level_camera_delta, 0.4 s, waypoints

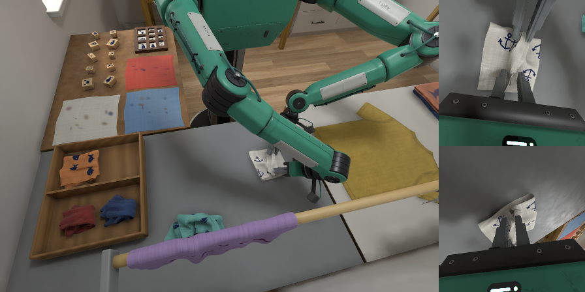R 240 683 318, -48 82 32, -88 -43 -21, 13. L 226 683 399, -28 82 -50, -87 -43 -22, 20. Base. Camera 719, 2 85 52, 100 -3 0

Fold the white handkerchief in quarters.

R500500500500500500515 L499499500500500500509 B500500500
